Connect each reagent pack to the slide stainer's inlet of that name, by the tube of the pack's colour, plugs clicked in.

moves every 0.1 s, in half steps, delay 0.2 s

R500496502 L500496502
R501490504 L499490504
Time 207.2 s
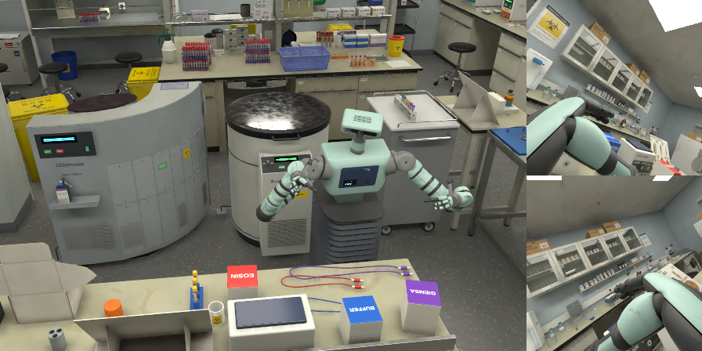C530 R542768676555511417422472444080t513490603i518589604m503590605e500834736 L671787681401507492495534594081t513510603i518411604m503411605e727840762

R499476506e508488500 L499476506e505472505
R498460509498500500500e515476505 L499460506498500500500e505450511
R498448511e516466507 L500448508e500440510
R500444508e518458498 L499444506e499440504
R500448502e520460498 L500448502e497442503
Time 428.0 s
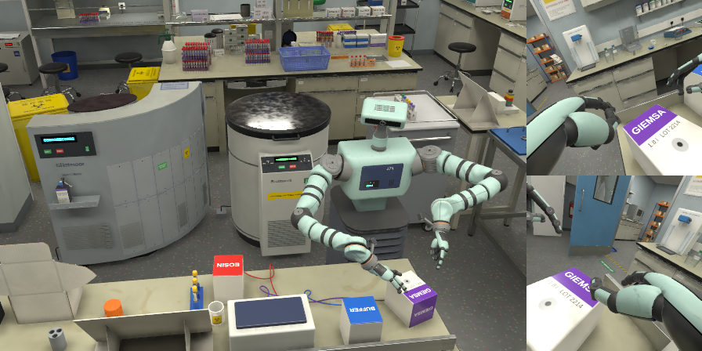C530 R615818594542588521558492419032t560558580i518609591m503597606e536790660 L656808615458588479470508595000t528434579i525408602m505466554e732761681

Rt493504499i502499502m500493505
Rt495494509i502491508m500457517
Rt489488515i503484513m500421497
Rt482484514i502482512m501424462
Rt480487510i501487508m501454452
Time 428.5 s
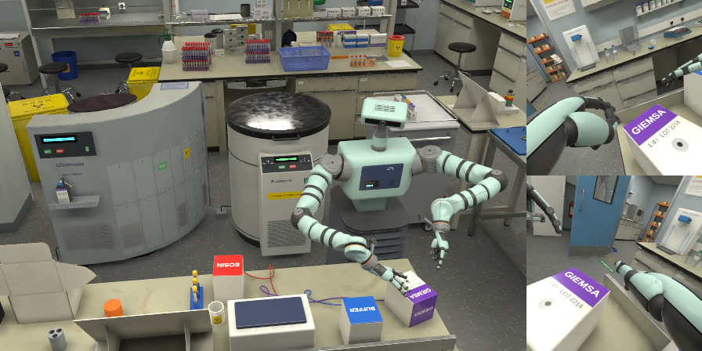C530 R615818594542588521558492419010t549582568i523612590m504596604e536790660 L656808615458588479470508595000t528434579i525408602m505466554e732761681

Rt486492503i500491504
Rt494498499i500493503m500499489
Rt499498500m500500494
R500500502m500501495 L500502502
R499516504t500498501 L501524504
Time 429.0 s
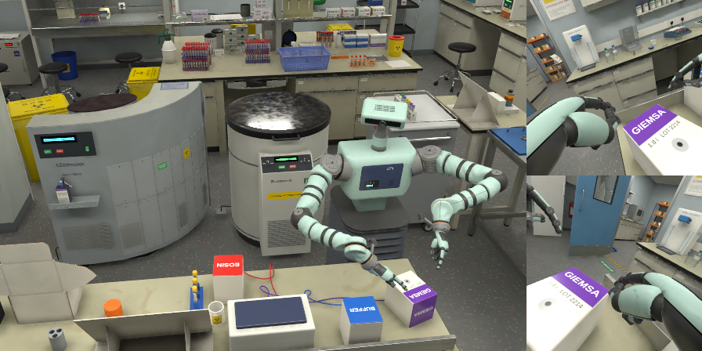C530 R615818594542588521558492419000t527568579i524594601m504533558e536790660 L656808615458588479470508595000t528434579i525408602m505466554e732761681

R497534507 L502548508
R495546507 L502568508
R497550507498500500500 L502578508
R499548506 L502574508
R501542506 L499564506e494542499
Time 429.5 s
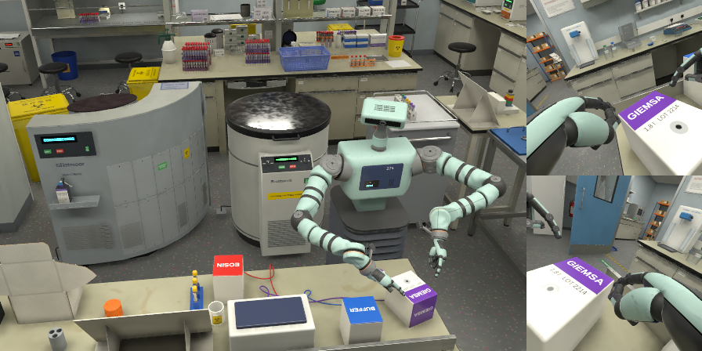C530 R614827595542588521558492419000t527566580i524592602m504534553e536794661 L656820615458588479470508595000t528434579i525408602m505466554e732768681

R505534505 L497554503e489534496
R508528507500500502500 L494544499e489530496
R510516508 L489530498
R512506508 L487514497
R512500508 L487504497
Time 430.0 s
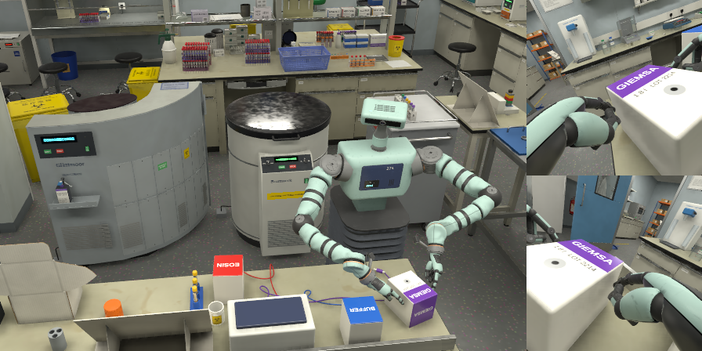C530 R616837596542588521558492419000t527566580i524592602m504534553e538800663 L655837616458588479470508595000t528434579i525408602m505466554e731779681

R510496508 L489496498
R512494510 L489494498i500501501
R514494509 L489496498
R516494507i503499501 L489496498i503500500
R516496507 L489498496i504499500
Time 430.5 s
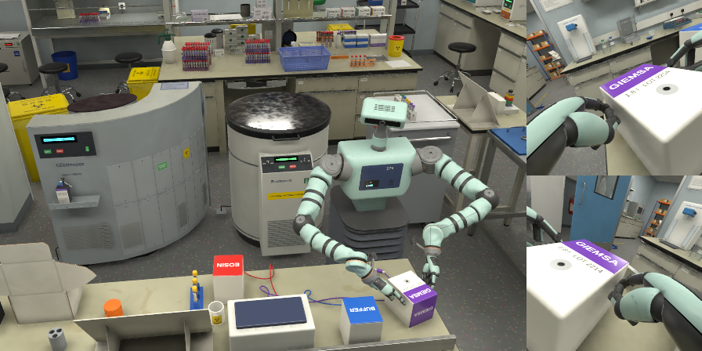C530 R618837597542589520557492418000t527566580i520592602m504534553e539800663 L653838614459588478469509595000t528434579i520408602m505466554e728781679

Ri507500500 L491498498i506499500
Ri509502500 Li508498500
Ri510502499 Li509498499
Ri511502499 Li510498499
R512498508i512502499 L493500497i511498499
R516498509i513503499 L489500496i512498499
R521498512 L485500495i513498499
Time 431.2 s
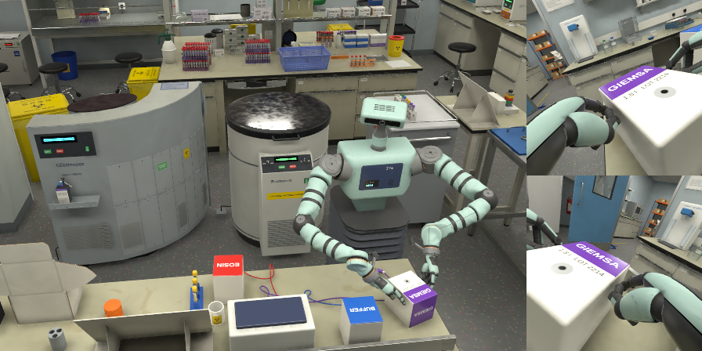C530 R619837597542589519556492417000t527566580i517591602m504534553e539800663 L652837614459588477468509594000t528434579i517409602m505466554e727782679

Ri515503499 L485500495i514497499
Ri517503498 L487500495i516497499
Ri518502498 Li517497498
Ri519502498 Li518498498
Ri520502498 Li519498498
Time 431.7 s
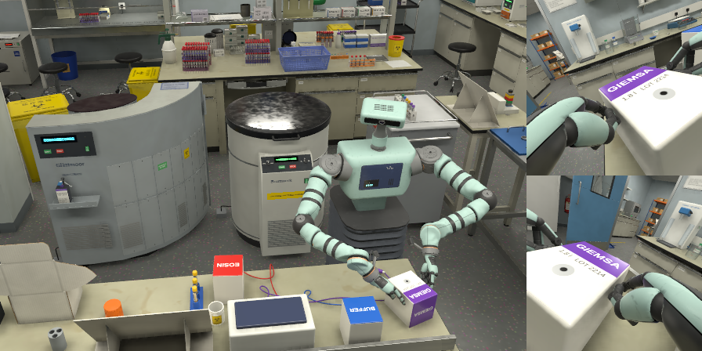C530 R619837598542589519554492416000t527566580i515591603m504534553e539800663 L651837614460588476466509594000t528434579i516409603m505466554e726782678

R518498508i521503498 L487500497i520496497
R521494510i522503497 L487496497i521496497
R520484508i523503497 L487486495i523497497
R518474508i525503497 L486474493
R518466515500496498500i526503496 L490468492500518502500i525498497
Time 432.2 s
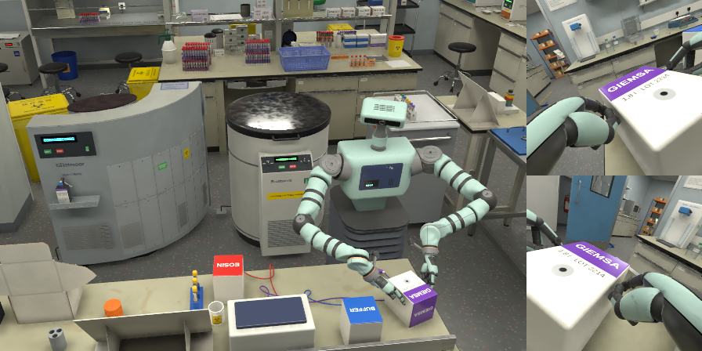C530 R619837597542589519554492416000t527566580i516591602m504534553e539800663 L651837614460589477465509593000t528434579i516409602m505466554e726782678

R520462524497504497500i527501496 L493464495498524500500i526498497
R519464529495506497500i529500496 L495464497496528501500i527499497
R521466528497506497500i528498498 L497464495496528501500i528499497
R522470526497508497500i529498498 L498468492496528501500e506466501
R521472522498508498500 L499470488496530501500
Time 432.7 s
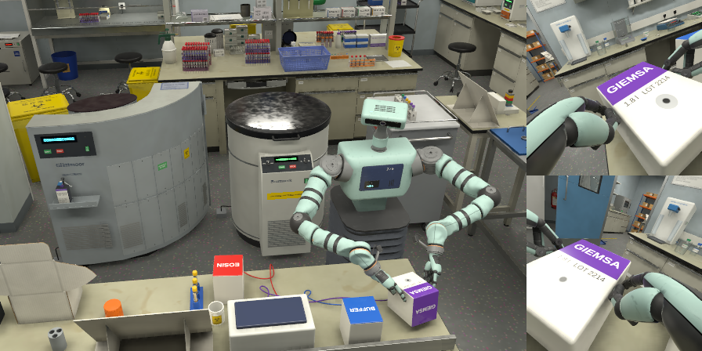C530 R619831599543589515545493411000t527566580i515597599m504534553e535797663 L653832611457589483475507597000t528434579i515408602m505466554e728777678

R521472522498506498500i528495499 L497468488496530501500i528500496
R522470524498506498500t502499500e503490493 L496464491496528501500i528499496
R522470524498506498500e505490493 L494464493494528501500i528499496
R524470523497508497500t502500499i527493500e508494492 L494464493494528501500i529497496
R524470523498508498500t502500499i527492500 L494466493495528503500i529497495
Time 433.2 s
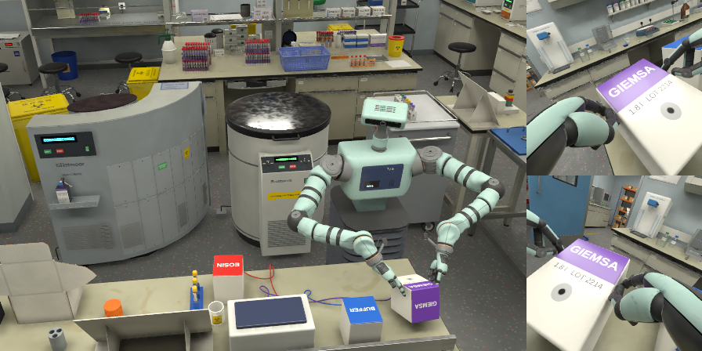C530 R621826601545589507529493405000t526565580i516598599m504534553e533794663 L655827608455589492493506600000t528434579i515409602m505466554e730769679

R523472521498504498500t500501500i528493500 L494468491495526503500
R520478516496498499500t499500500i528493501 L491472496
Ri528494500
R515486511495490497500i527494500 L483486508496512501500i529499497
R512484510 Li529502498
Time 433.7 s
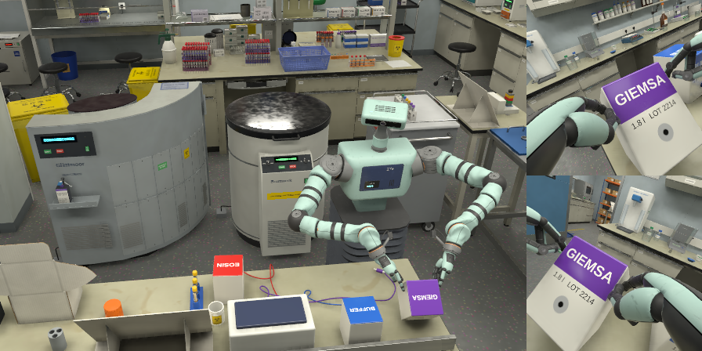C530 R623822604545589502516494402000t528565579i514592602m504534553e533793663 L658822605454589497505506600000t528434579i515404600m505466554e730762680

Li529503498
R512486510 L482488512494510501500i529505499
Ri526503497 Li528509501
Ri525503497 L484488510i529508501
Ri524506496 Li528512503
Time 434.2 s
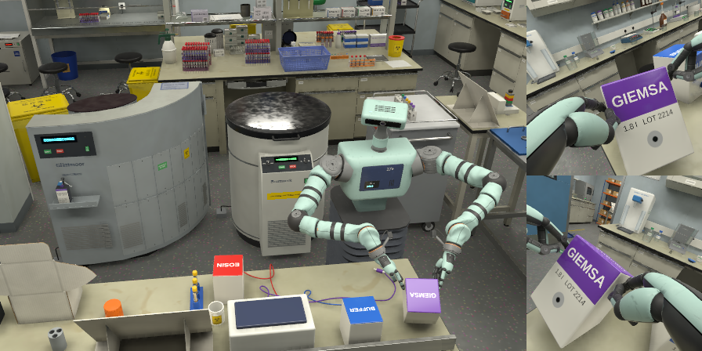C530 R623822604545589502517494402000t527565579i517584605m504534553e533793663 L658822605454589497505506600000t528434579i515397596m505466554e730761679

Ri524507495 Li529510502
Ri523510494 Li528514504
Ri522512493 Li530513503
Ri521514492 Li529516505
Ri521516491
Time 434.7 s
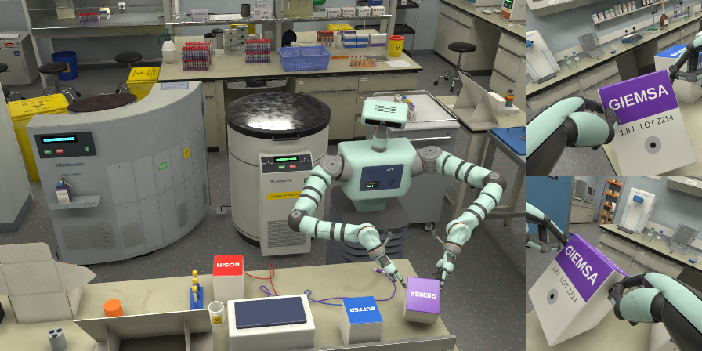C530 R622823604545589502518493402000t527565579i525578606m504534553e533793663 L658822605454589497505506600000t528434579i511398597m505466554e730762680

Ri521518491 Li530517505
Ri520520490
Ri520521489 Li530516505
Ri520522488 Li530517505
Ri519523488 Li530517505
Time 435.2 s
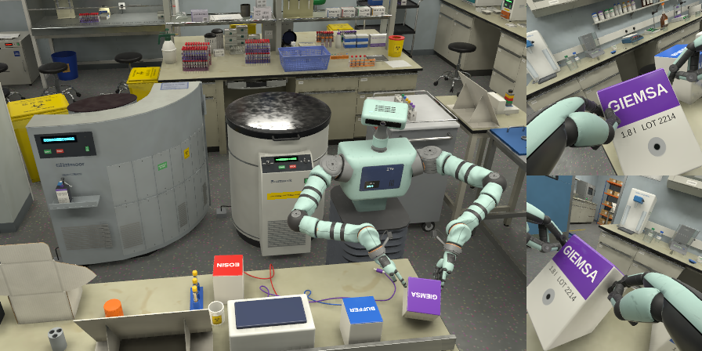C530 R622823604545589502518493402000t527565579i527579605m504534553e533793663 L658822605454589497505506600000t528434579i508403598m505466554e730762680

Ri518524487 Li529518505
Ri518524486 Li529518505
Ri518523485 Li529518504
Ri520519485 Li528516503
hold
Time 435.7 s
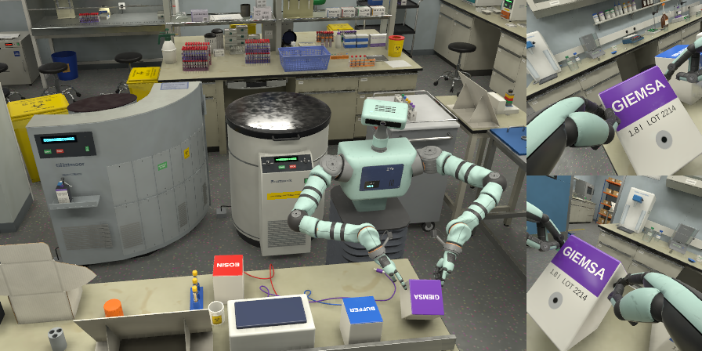C530 R622823604545589502517494402000t527565579i523595601m504534553e533793663 L658822605454589496505507600000t528434579i509409601m505466554e730762680

Ri521502494 Li524506500
Ri520494501 Li518498499
Ri520489505 Li516491498
Ri519486508 Li516487498
Ri519484509 Li517484497
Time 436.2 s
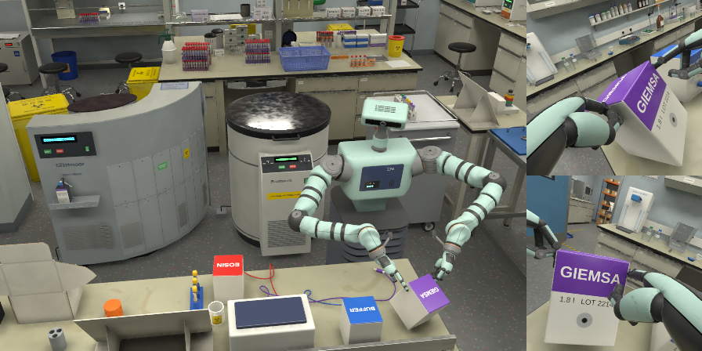C530 R623822603547588502516494401000t527565579i523617586m504534553e533793663 L657823605454589497508507599000t529437581i524435605m505466554e730762680

Ri519482510 Li516481496
Ri519480510 Li516479495
Ri518479510 Li516476494
Ri519478510 Li516474493
Ri519477510 Li515473492
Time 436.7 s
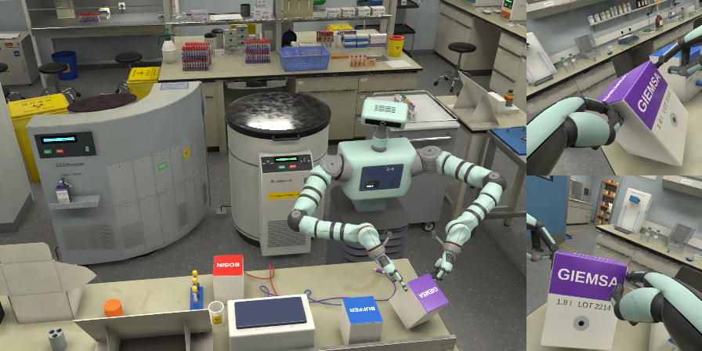C530 R622822603547588501515493401000t527565579i521612591m504534553e533793663 L657823606454589498508507599000t529437581i526433606m505466554e730762680

Ri523475509 Li515467489
Ri524474509
Ri525473509 Li514468487
Ri526474509 Li515468483
Ri525471509 Li515469482
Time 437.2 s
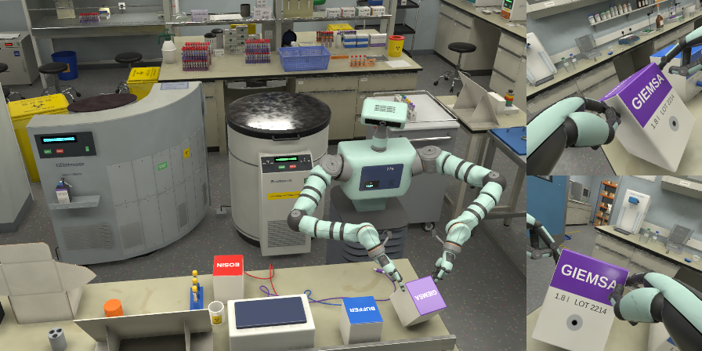C530 R622821603547588500515492401000t527565579i513606594m504534553e533793663 L658822606455589497508507599000t528435579i524420606m505466554e730761680

Ri524473509 Li518473482
Ri523475506 Li520483484
Ri517485501 Li522492490
Ri513499499 Li523500496
Li522510505
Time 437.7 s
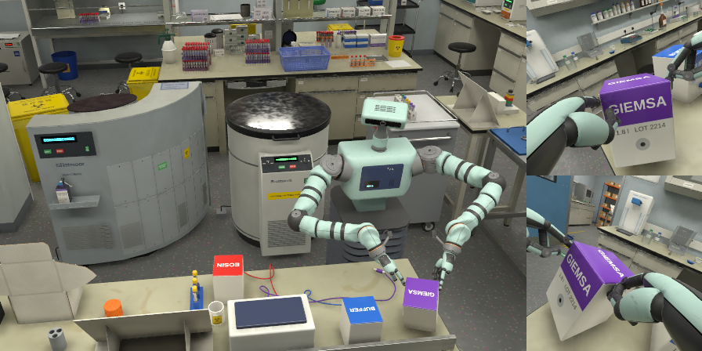C530 R623822604546589501517492402000t528564580i526569606m504534553e533794663 L657822605453588497506506600000t528435579i519383586m505466554e730762679

Ri511506499 Li522510505
Rt499502499i511511498 Li522512506
Ri511515498 Li521513506
Ri511518497 Li522516507
Ri511521496 Li521517508
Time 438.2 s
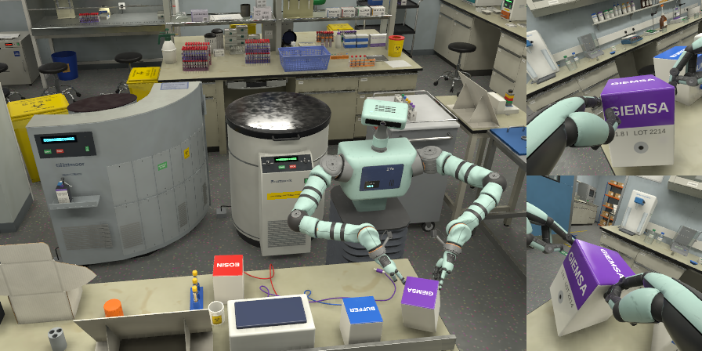C530 R623822604546589502519493402000t528562582i527565606m504534553e533793663 L658822605453588497505506600000t528435579i521386589m505466554e730762680

Ri511523495 Li521518507
Ri511526494 Li522520507
Rt500502498i513532491 Li520521506
Rt500502498i512532490 Li520522505
Ri513532489 Li521521505
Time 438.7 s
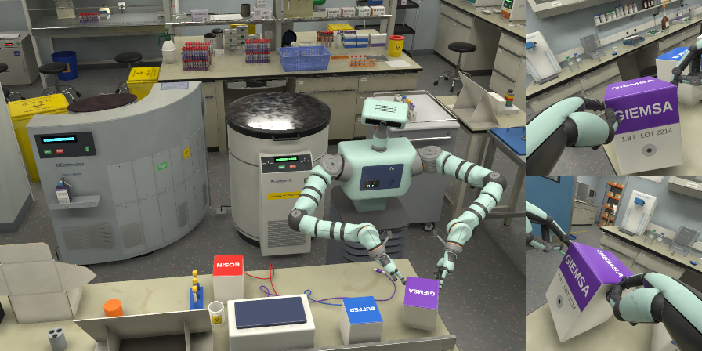C530 R623822605546589502519492402000t527564581i525571606m504534553e533793663 L658821605453588495504508600000t528435579i518395596m505466554e731762680

Ri512531487 Li524519504
Ri511529486 Li526520505
Ri511524486 Li527521506
Ri513516488 Li527520506
Ri513510491 Li526519505
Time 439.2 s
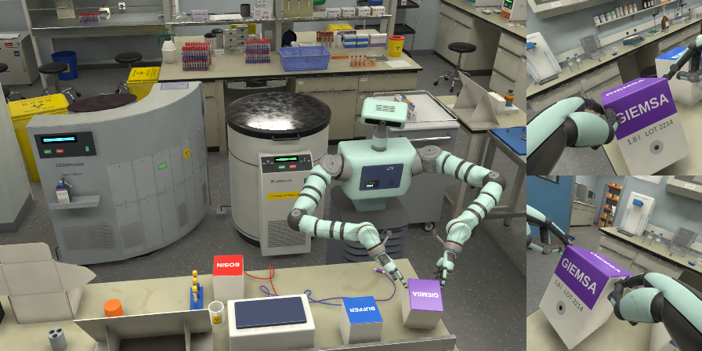C530 R623821604546589501518492402000t527565579i522599600m504534553e533793663 L658821605453588495504508600000t528435579i510401596m505466554e730762680

Ri517507493 Li522514504
Ri520502496 Li518505501
Ri522493503 Li514498500
Ri522489506 Li513494499
Ri522486506 Li514484498
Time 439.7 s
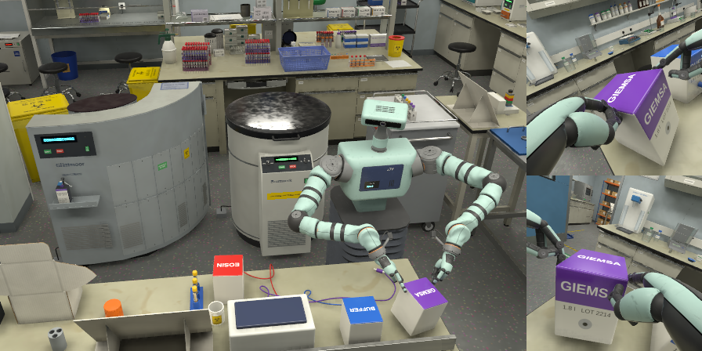C530 R623822603547588502516494402000t527565579i516615588m504534553e533793663 L657823605454589497507507599000t528435580i526432604m505466554e730762679

Ri523490503 Li514480497
Ri523488504 Li513478496
Ri524486505 Li513477494
Ri524480508 Li512475493
R515492513i525478509 L484492503i512472492
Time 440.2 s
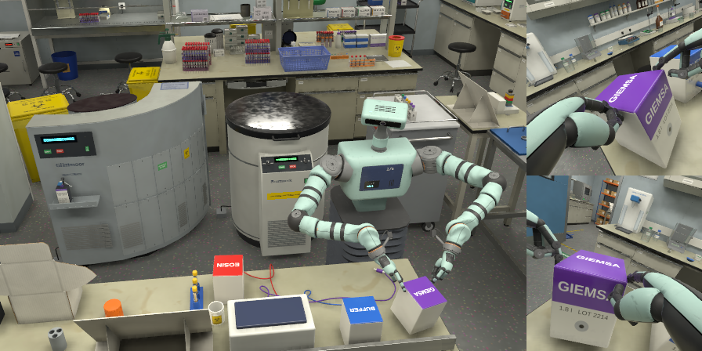C530 R622822603547588502516494401000t527565579i516610591m504534553e533793663 L657822606454589498508507599000t528436581i527431606m505466554e730761680

R515498513i526477509 L484498503i512475493
R517504513i526476509 L486504503i515471490
R519508512i527476508 L488508501i511469489
R521510510i528475508 L491512498i511467487
R522510507i530475509 L491514498i509466486
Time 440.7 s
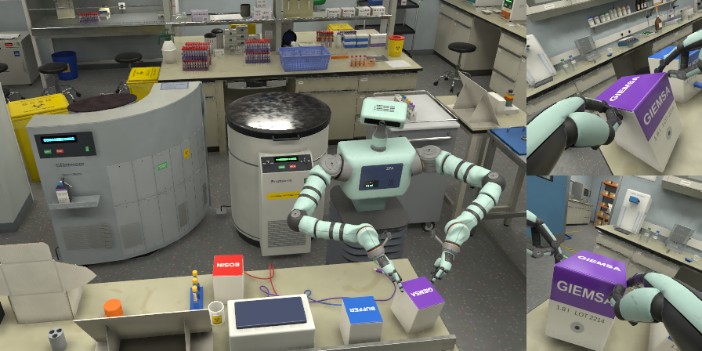C530 R622823604547588500515492401000t527565579i510604594m504534553e533794663 L656823606454589497509508599000t528435580i527427606m505466554e730762680

R522512507i529476509 L491514496i508465485
Ri529474509 Li507464484
Ri528472509 L492510490i506464483
Ri527472509 Li507466484
Li508467483
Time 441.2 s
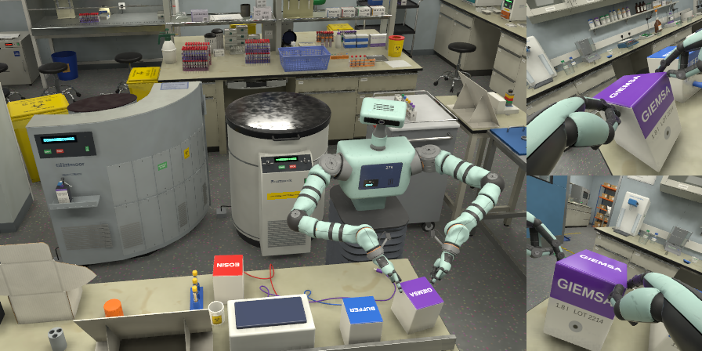C530 R622824604547588498515490402000t527565579i509603595m504534553e533796664 L657824607453588496509510599000t528435579i526420604m505466554e730765680

Ri525472508 Li509474482
Li511483485
Rt498504496i519477504 Li514492491
Rt497505495i516482502 Li515497495
Rt497507494i516483502 Li516503501
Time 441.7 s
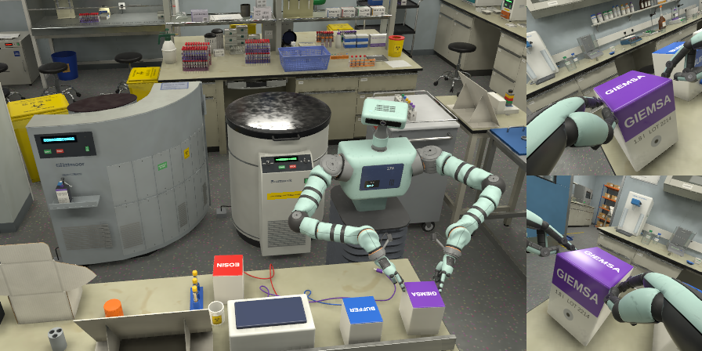C530 R623825604546589499517490402000t530559585i517587603m504534553e534796664 L658826605453588496506508600000t525432575i518385588m505466554e730765679

Rt496509493 Lt503504505i515507504
Rt496510491i517486502 Lt503504506i516510507
R512498508i517487501 L482494510t504504506i516508505
R511498512t495511489i518488501 L479498517t504504505i516511507
R508500517t495512488i518489501 L477500524t505503504i517514508
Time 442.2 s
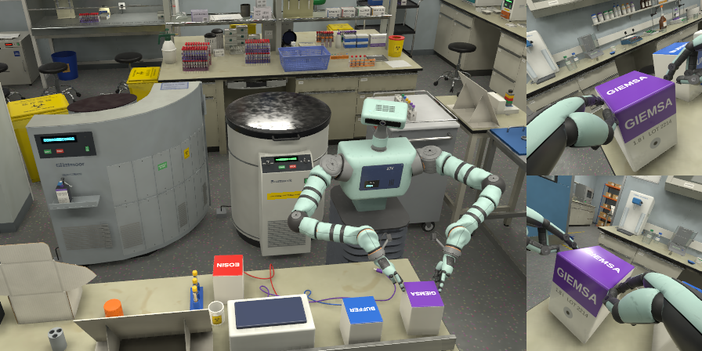C530 R623825604546589500517491402000t530558586i517585604m504534553e533796664 L658826605453588496505508600000t525434578i519387589m505466554e730765679

R506500519t495512487i519489501 L477500526i517512507
R504498518t496512486i519489501 L479502525t503500500i518514507
R503498516t499508491i518493500 L480500523t499499498i519515507
R505498515t501499502i517495499 L482500522t498499498i519517508
R503496512t502498503i515497498 L488500519t498499498i519520509
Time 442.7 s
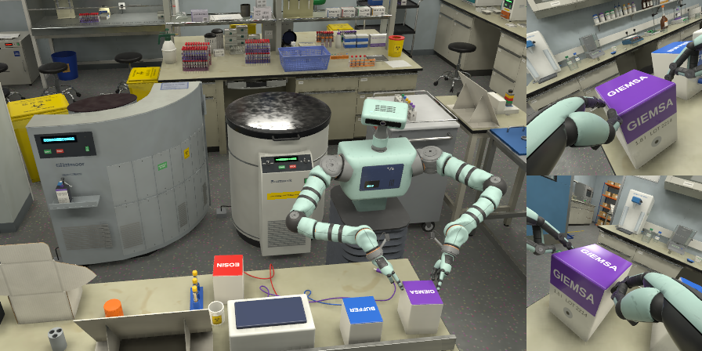C530 R621826606546589500517491402000t525568576i522583605m504534553e531796665 L658826608453588495504508600000t530436582i518390592m505466554e732767681

R500494508t502498503i515498498 L494498518i519523510
R497490505t502498502i513499498 L500496518i518525511e498482498
R493482504t501498502i511501498 L500488518i515526510e498478498
R490468502i509506497 L500474516i513526509e500470502
R491454504i507509497 L497460515i509525506e501460504
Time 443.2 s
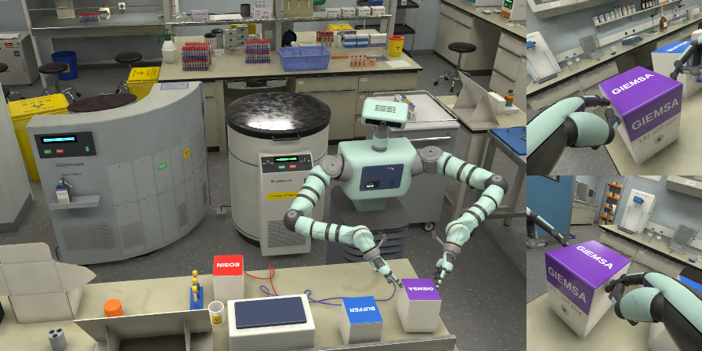C530 R619826607546589502519492402000t528566579i532575605m504534553e529796666 L660826610453588495505508600000t528435579i527396596m505466554e734766683

R495444503i505510497 L494448512i507518502e499454504
R494446501i494511498 L499446506i496499500
R498452500i489508500 L502452502i491488499
R500464500i490505500 L502464502i491487499
R502478500i494501500 L500480502i494490498
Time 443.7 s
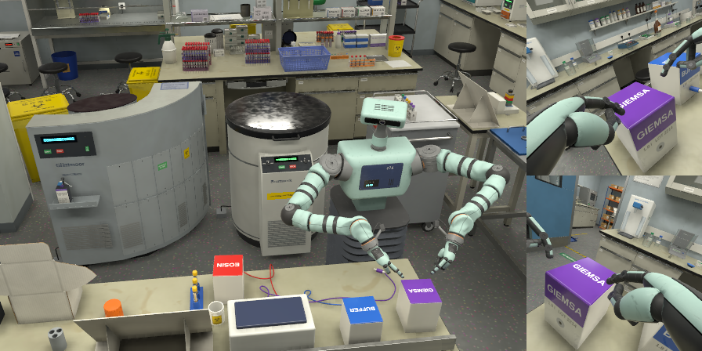C530 R616814607547588502520492402000t528566579i536589602m504534553e527789665 L660814612453588497509508599000t528435579i534421604m505466554e735757684

R500492502i494501500 Li496494498
Ri496501500
hold
Lt500500501i499500500
Lt499509511i496501501m500500501
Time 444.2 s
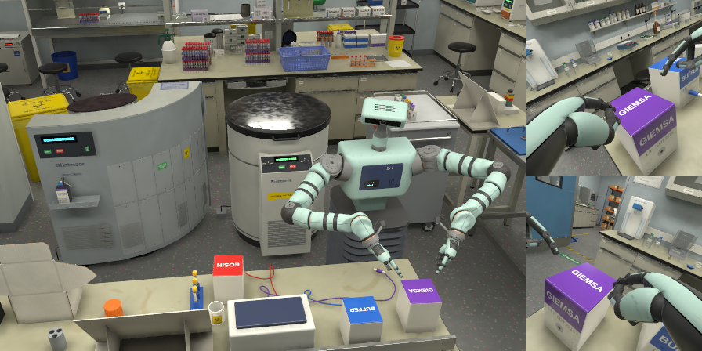C530 R616811607547588502521492403000t528566579i525593602m504534553e527786665 L660811612453588497510508599000t528435579i525408602m505466554e735754685

Lt496530523i493502502m500499503
Lt491560525i492503502m501499505
Lt489559515i493503501m501498507
Lt489548501i495502500
Li497501500
hold
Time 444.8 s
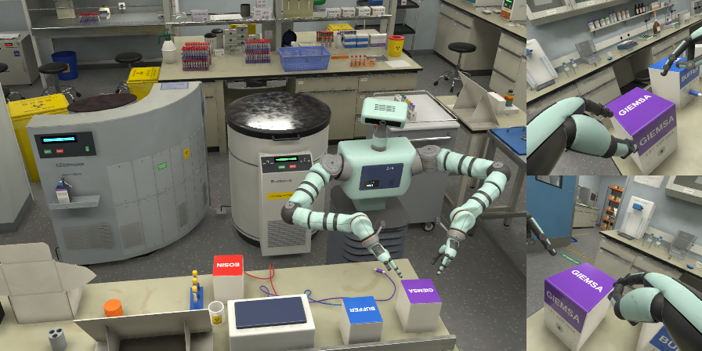C530 R617811606547588502521492403000t528566579i524593602m504534553e527786665 L661811611453588497510508599035t520485608i516410604m505465559e735754685

Lm500499501
hold
Lt499501500
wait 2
Rt499492510i497499501m500500501
Rt496472522i493498501m501501504
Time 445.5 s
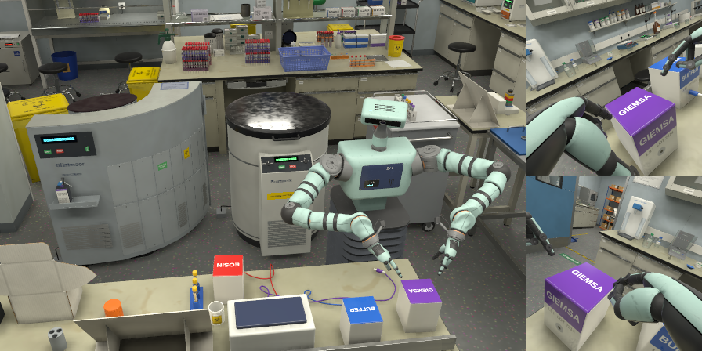C530 R617811607547588502521492403000t528566579i524593602m504534553e527786665 L661811612453588497510508599061t513511603i513411604m506463563e735754685

Rt491443526i492497502m501501506
Rt488436514i492497501
Rt489451502m500502505
Rt493473495m500502504
Rt496489497i499500500
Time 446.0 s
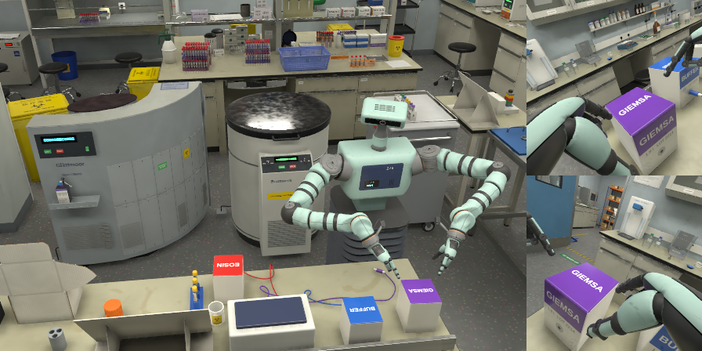C530 R617811607547588502521492403042t518507607i515590604m505535559e527786665 L661811612453588497510508599061t513510603i513411604m506463563e735754685

hold
hold
Rt500499500
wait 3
R500496535501504512500t500503501i499492501 L497494497496510491500t500497501i500508501
R501496569503510524500t500508501i499486494 L493492489493520479500t500492501i500514494
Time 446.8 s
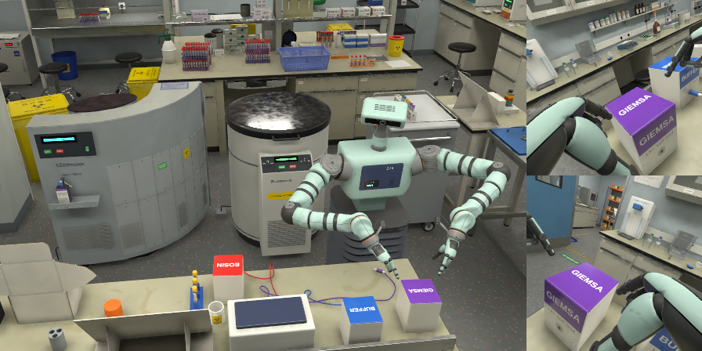C530 R617811607547588502521492403061t512489603i513589604m505537563e527786665 L661811612453588497510508599061t513510603i513411604m506463563e735754685

R503494585503514530500t500510497i500484489 L493490487492522475500t500490497i500515489
R506494591503514534500t500512492i500488488 L493490489492522475500t500488492i500511488
R508494592504514536500t500511487i501490492 L493490489492522475500t500489487i500510492
R510496592504514536500t500510489i501491497 L493490487492522475500t500490489i500509497
R514496591506514536500t501511493i501498499 L493492487492524475500t500489493i500502499
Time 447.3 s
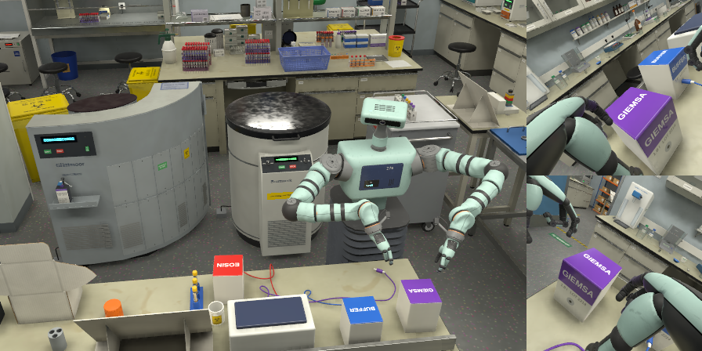C530 R616811623528596500513497401039t513501602i513570594m505537563e529779662 L660810609469595499527510596040t513499602i513429595m506463563e730750682

R514498591506514536500t500506499i500499500 L493492487492524475500t500493498i500501500
R514508591504514538500t500505499i501492498m500500499 L493490487492522475500t500495499i501508498m500500499
R514520589504514538500t500499500i500498500m500500499 L493490489492522475500t500501500i500502500m499500500
R515540575504514536500t500502498i500497499e628430488 L495492489493522477500t500498499i500503499
R513560557504514536500t501512497i501491497m500500498e638444502 L493492489492522475500t501489497i501509497m500500498
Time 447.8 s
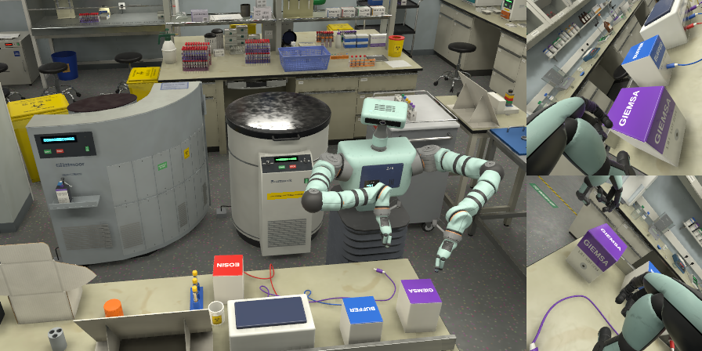C530 R619812648496600502499502400022t513514591i514562591m505537562e549761652 L658809604492600497550507586022t513485591i514438591m506463562e724749677

R511574530504516536500t501503500i500502501m500500501e632464512 L493492489492522475500t501498500i500499501m501500500e472496486
R508580510504516536500m500500501e621490518 L493492487492522475500e470496484
R507580496505514532500t500496501e598520517 L491492488492522475500t500504501i499494502m500500501e470498484
R505574487504512528500 L490494490492522475500e470502486
R503560485501508522500 L490492490492524475500e473502488
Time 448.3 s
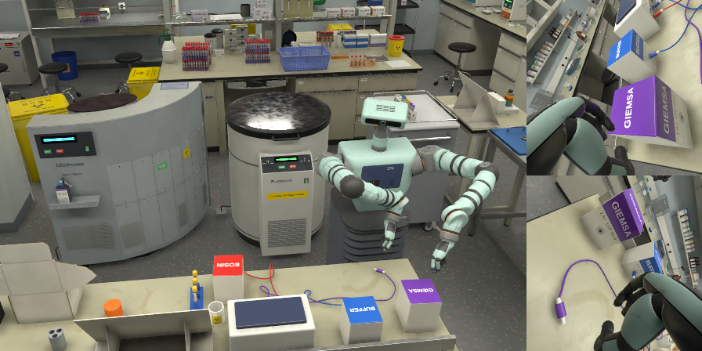C530 R621830660463592508484502401016t514520590i514559591m505537562e585748653 L658807600514598490568498573016t514481590i514441591m506463562e717748674

R501548487500506518500 L491492488492524475500
R499526494500504510500 L493492489492522475500
R500504500 L492492492493520477500
L493494497495512487500
L496496501
